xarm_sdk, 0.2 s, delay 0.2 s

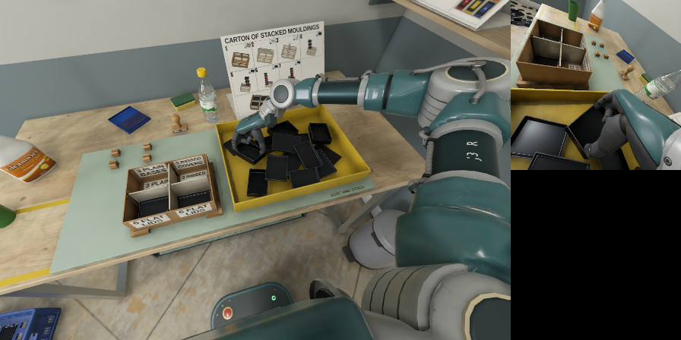R 534 -108 80, -20 6 -98, 52 85 -5, 48, tips 8 3 124, 19 89 126, 6 44 74, -10 40 66, -21 39 60. Base. Camera 123 -22 577, 54 -15 -83, -26 -97 0
arm.set_servo_cartesian([533.7, -108.4, 80.0, -176.8, -11.7, 147.8])
arm.set_gripper_position(425)
arm.move_thumb(8.1, 3.2, 124.2)
arm.move_index(18.5, 88.6, 126.1)
arm.move_middle(6.1, 43.6, 74.4)
arm.move_ring(-9.6, 40.3, 66.0)
arm.move_little(-21.3, 39.0, 59.6)
base.move(0.0, 0.0, 0.0)

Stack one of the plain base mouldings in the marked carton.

arm.set_servo_cartesian([528.5, -61.7, 144.4, -180.2, -8.8, 165.5])
arm.set_gripper_position(597)
arm.move_thumb(6.8, -10.0, 121.5)
arm.move_index(18.9, 100.1, 124.4)
arm.move_middle(6.1, 43.7, 73.7)
arm.move_little(-20.9, 39.1, 59.3)
